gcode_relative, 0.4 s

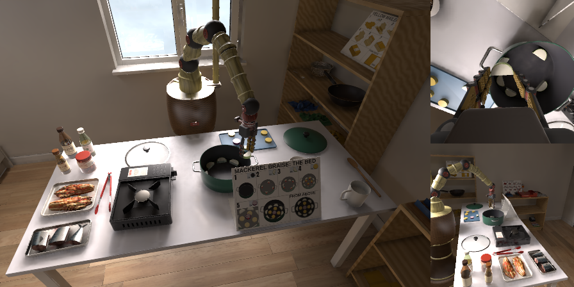R 665 237 164, -1 0 -100, 56 -83 0, 56. Base. Camera 1608 -87 1022, -76 13 -63, 17 99 -1

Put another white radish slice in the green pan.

G91 G1 X56.0 Y-37.9 Z0.0 A0.0 B0.0 C9.1 S53.3
